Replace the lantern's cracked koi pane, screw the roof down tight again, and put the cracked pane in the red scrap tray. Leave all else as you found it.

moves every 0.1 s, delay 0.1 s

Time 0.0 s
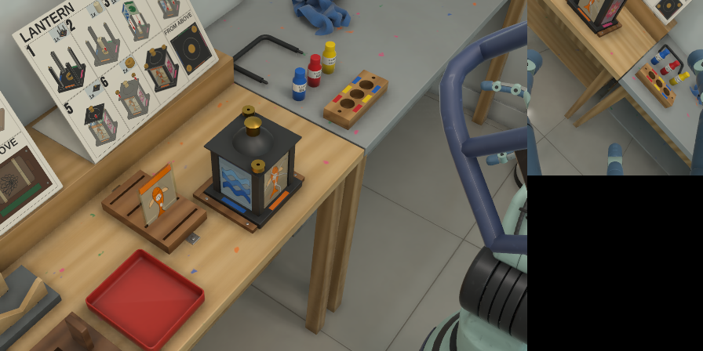C548 R610720478413544524523493597142t500418647i571541647m429541647e619628426

hold
B505497500
B516490500
B529482500
B538477500
B539476500
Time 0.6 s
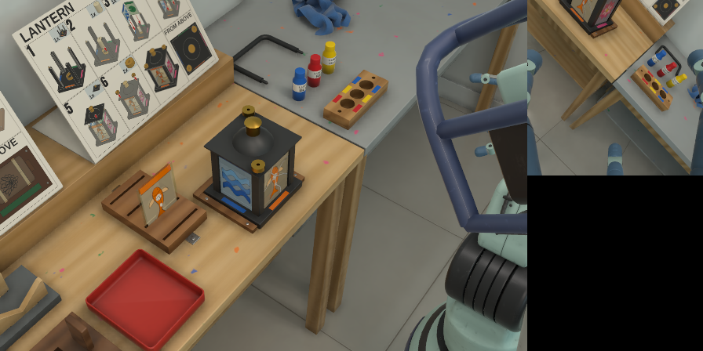C548 R604719486413544524524493597142t500418647i571541647m429541647e614628432

B532480500
B519488500
hold
hold
hold
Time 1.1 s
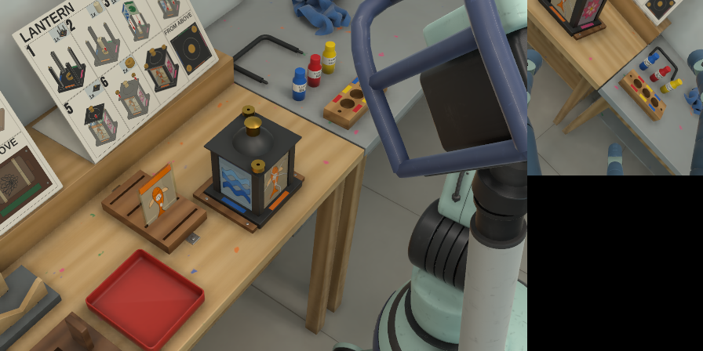C548 R595720497413544524523493597142t500418647i571541647m429541647e604628445

hold
hold
hold
hold
hold
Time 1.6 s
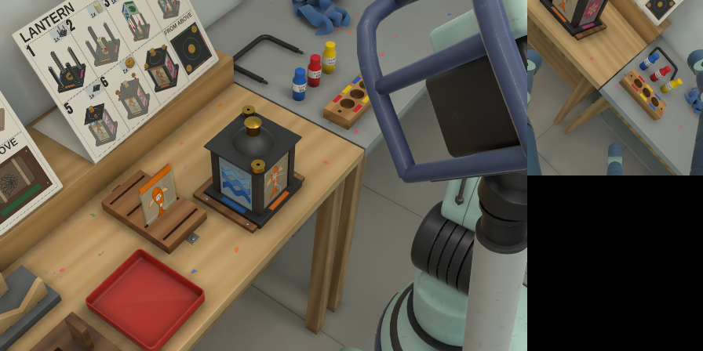C548 R595720496413544524523493597142t500418647i571541647m429541647e604628444

hold
R494499499500500498500t500511500i491495500m509495500
R487499497500499496500t500512500i490494500m510494500
R477498494501498492500t500510499i491495499m509495499
R470497493501498490500t500507499i491495499m509495499
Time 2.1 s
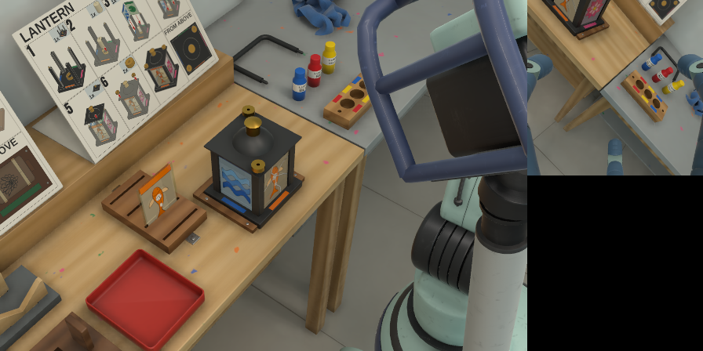C548 R591719496415548523522492597126t500429647i562536647m438536647e601627443

R467496492501497489500t500506500i490494500m510494500
R466497491501497489500t500506500i489494500m511494500
R466497491501497489500t500506500i489494500m511494500
R466496492500497489500t500507500i490494500m510494500
R466496492500497489500t500508500i490494500m510494500
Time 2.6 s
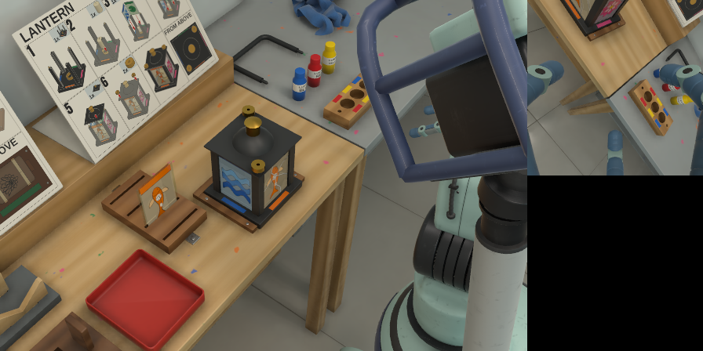C548 R573718491426564521515485598096t500439646i547527647m453527647e582618432

R465497492500496488500t500508500i490494500m510494500
R466497492500496489500t500509500i490494500m510494500
R466496492500496489500t500509500i490494500m510494500
R466496492501496489500t500511500i490494500m510494500
R465497491500496489500t500512500i490495500m510495500
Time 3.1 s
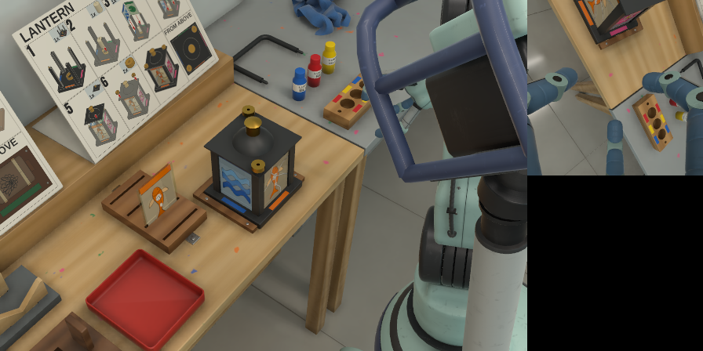C548 R553717485442580516503482598061t500454647i530517647m470517647e564613412

R466497491500496490500t500512500i496498500m504498500
R466496492500496490500t500512500i496498500m504498500
R466497493499496490500t500504499i494496498m506496498
R465497492499495490500t500518493i474485487m526485487
R466497492499495490500t500505499i494496498m506496498
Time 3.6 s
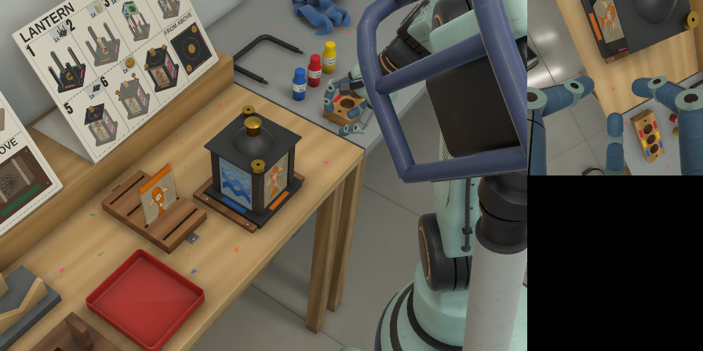C548 R536716480456589512493483598038t500469646i521512645m479512645e562612401

R465497492499495489500t500519493i481489489m519489489
R465497492499496490500t500495504i514508507m486508507
R465497492498496490500i514508506m486508506
R466497492498495490500
R465498492498495490500
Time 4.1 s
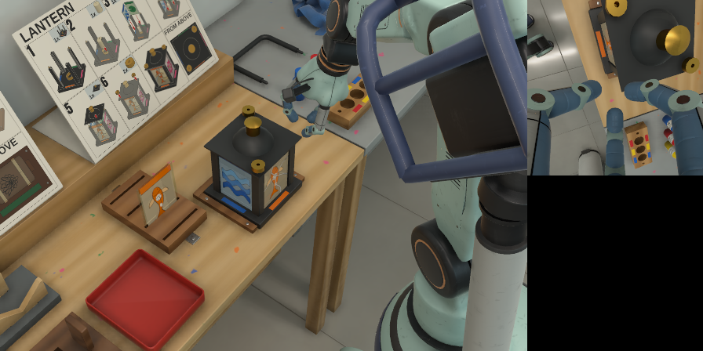C548 R518714475475597507481488597031t500474646i520511646m480511646e562612400

R466498492497495491500
R465498492497495491500
R466498492497495491500
R467498492497495491500
R475499494498497493500
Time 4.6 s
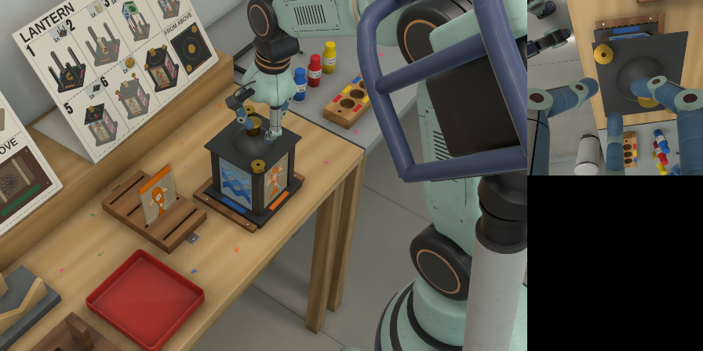C548 R499713470494600502470497595038t500473647i523513646m477513646e556614409

R483499496499498495500
R492499498499499498500
hold
R500501500
hold
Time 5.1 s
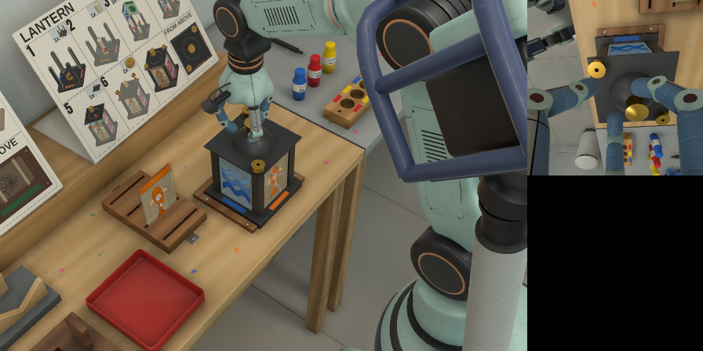C548 R493713469500600500467500595038t500473647i523513646m477513646e550616413

hold
hold
R503503497
R506508494
R509517492
R510525490
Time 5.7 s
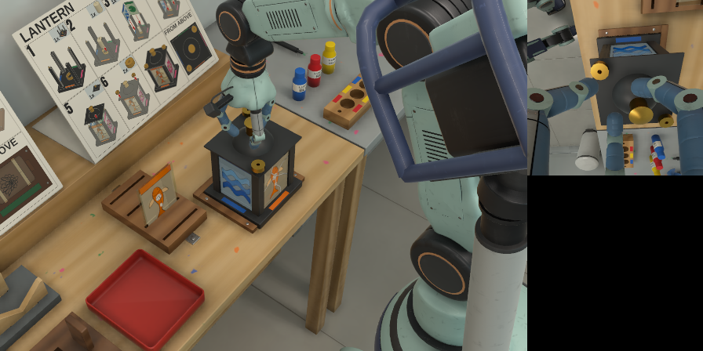C548 R495716467500600500467500595038t500473647i523513646m477513646e551615412

R508528492
R505526495
R502520498
R501515499
R500511500
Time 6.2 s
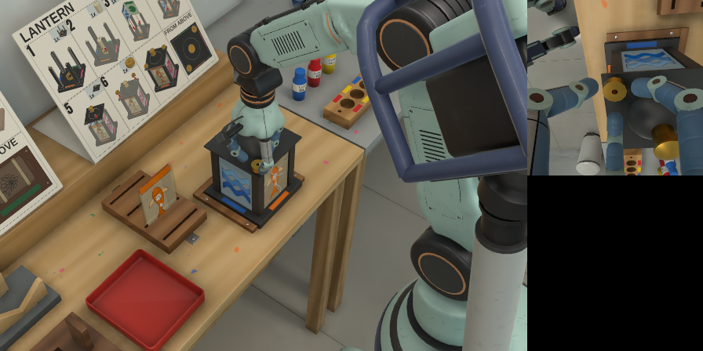C548 R498728464500600500467500595038t500473647i523513646m477513646e549616414

R500508500
R500505500
hold
hold
hold
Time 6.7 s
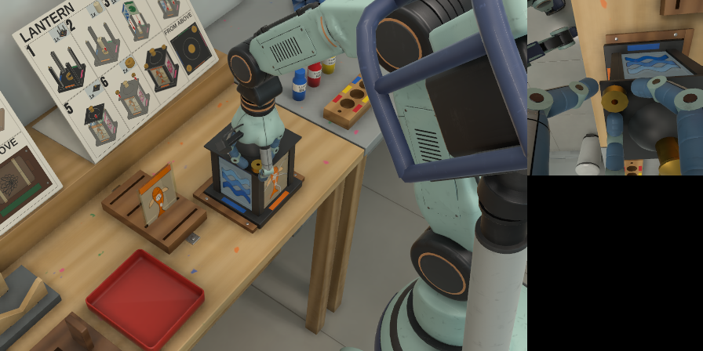C548 R498732464500600500467500595038t500473647i523513646m477513646e547617415

Rt500506500i496498500m504498500
R500500500500499500500
Rt500506500i496498500m504498500
Rt500506500i496498500m504498500
R500500500500499500500t500506500i496498500m504498500
R500500500500497500500t500501500i496498500m504498500
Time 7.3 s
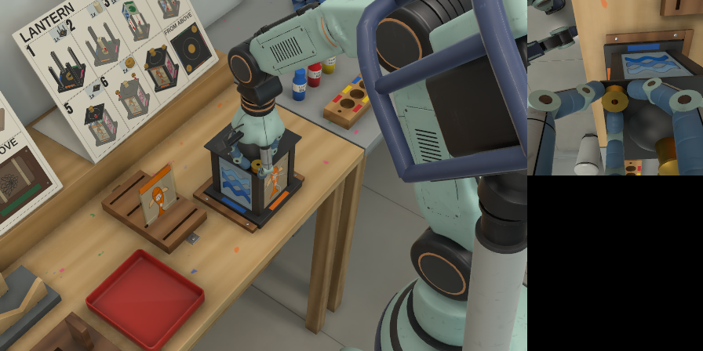C548 R498732464500600500466500594027t500480647i519511646m481511646e547617415

R500500500500487500500i496497500m504497500
R500500500500474500500t500506498i496497498m504498498
R500500500500460500500t500513495i489493494m512494494
R500500500500450500500t500517492i484489490m518491490
R500499500500447500500t500514494i487489492m515492492
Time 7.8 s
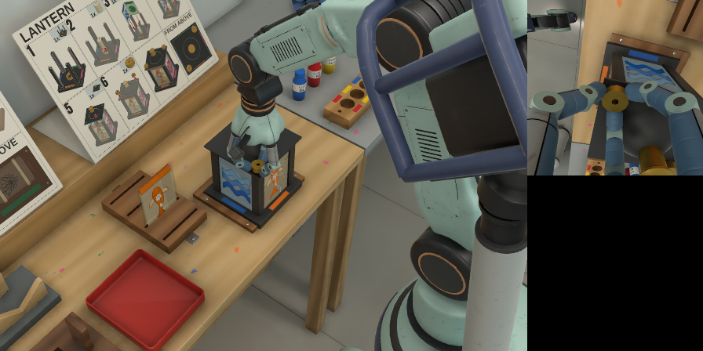C548 R498732464500600500433500574021t500482647i515511647m484509647e547617415

R500499500500446500500t500515493i486487491m516491491
R500499500500446500500t500517492i484486489m518489489
R500499500500445500500t500517491i483485488m519489488
R500499500500445500500
R500499500500446500500
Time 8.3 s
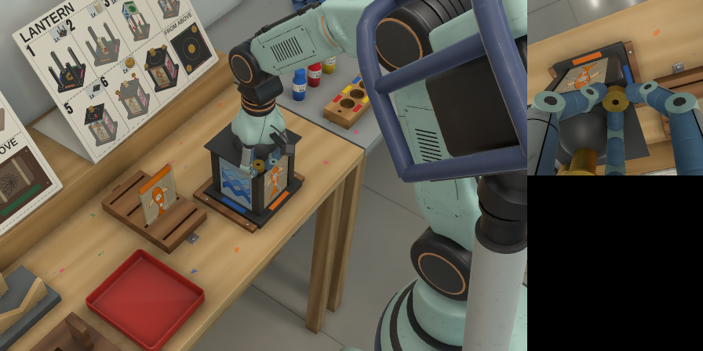C548 R498732464500600500402500481019t500483647i515511646m485509646e547617415

R500499500500446500500
R500499500501446500500
R500499500501445500500
R500498500500446500500
R500498500500445499500
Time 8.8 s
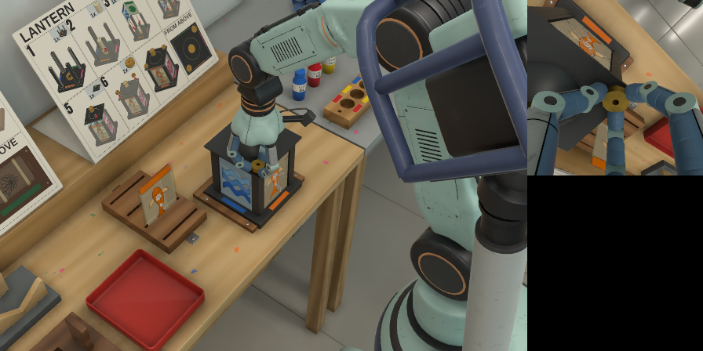C548 R498732464500600500466500406019t500483647i515511646m485510646e547617415

R500499500500447500500i484484488
R501499500500455500500
R501498500500466500500
R500498500500480500500
hold
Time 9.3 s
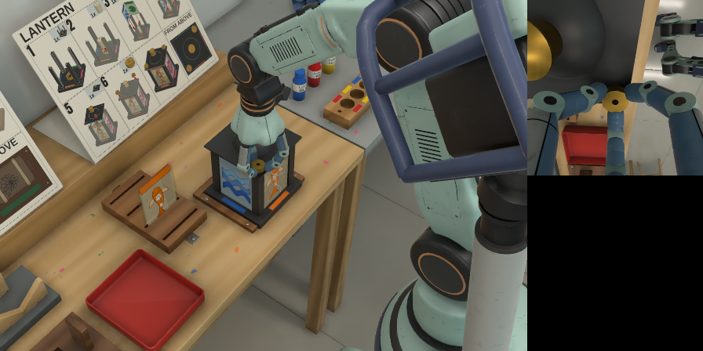C548 R498732464500600500555500416019t500483647i515510646m485509646e547617415

hold
Rt500513494i487489492m514491492
R501499501500501500500t500504498i496496498m505497498
Rt500499500i501500500m499500500
R500499500500503500500t500497500i503501500m498501500
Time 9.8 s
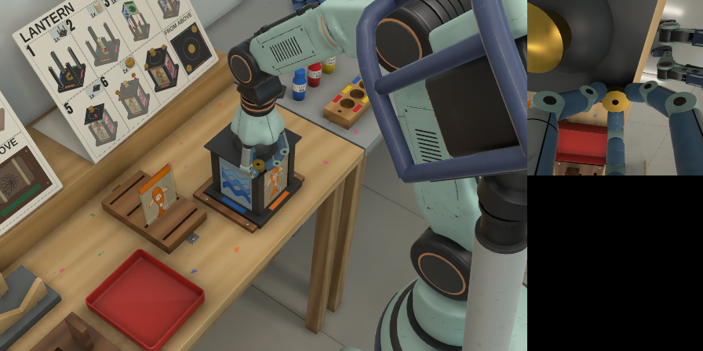C548 R498732464500600500556500417021t500482647i516511646m484510646e547617415

R500499500500514500500t500495500i504502500m496502500
R500499500500527500500t500493500i506503500m494503500
R500500500500540500500t500495500i504501500
R500500500500550500500m498501500
R500500500500554500500
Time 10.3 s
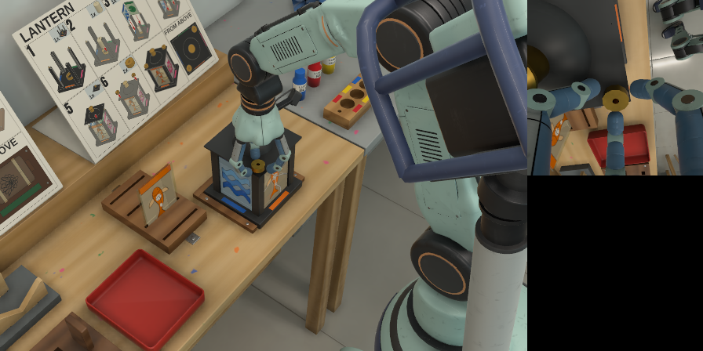C548 R498731464500600500510500401035t500474647i522513646m478513647e548617415

R500499500500554500500
R500499500500554500500
R500500500500554500500
R500500500500554500500
R500500500500554500500
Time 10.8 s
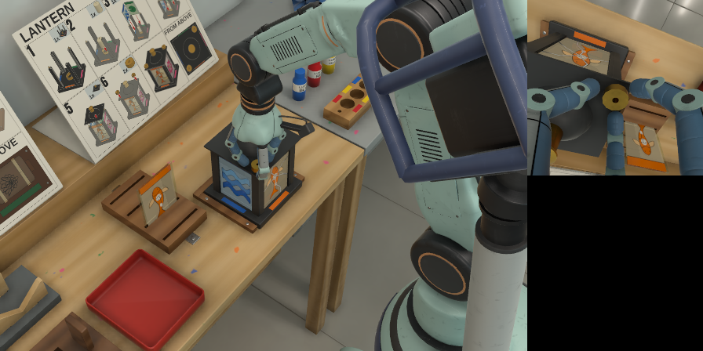C548 R498731464500600500414500449035t500474647i522513646m478513647e548617415

R500500500500555500500
R500500500500554500500
R500500500500555501500
R500500500500555501500
R500500500500555500500
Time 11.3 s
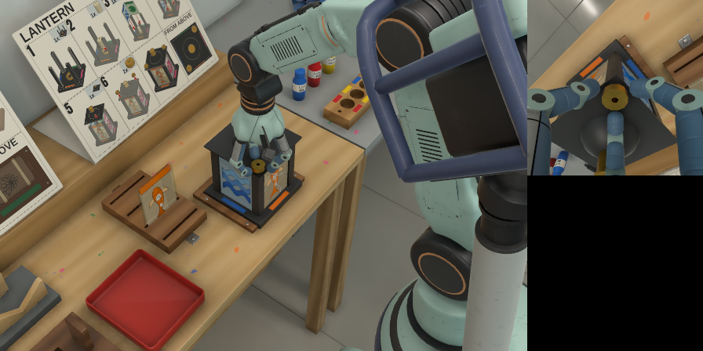C548 R498731464500600500408500539035t500474647i522513646m478513647e548617415

R500500500500555500500
R500500500500555500500
R500500500500555500500
R500500500500554500500
R500500500500555501500
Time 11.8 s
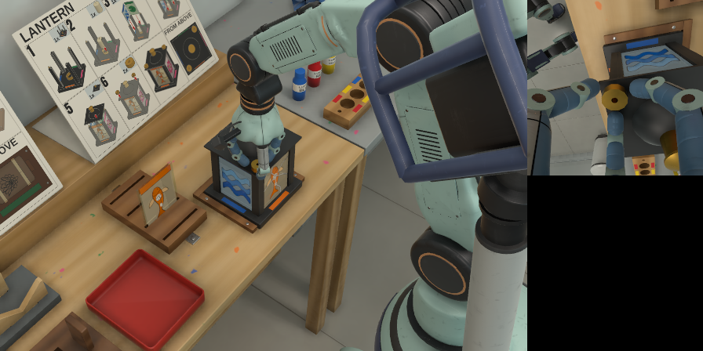C548 R498731464500600500488500599035t500474647i522513646m478513647e548617415

R500500500500554501500
R501500500500554500500
R500500500500555500500
R500501500500555500500
R500501500500554500500
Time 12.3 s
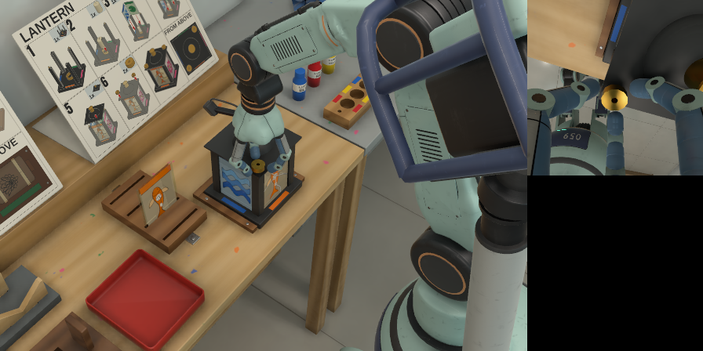C548 R498731464500600500580500559035t500474647i522513646m478513647e548617415

R500500500500554500500
R500500500500554500500
R500501500500554500500
R500501500500545500500
R500500500500535500500
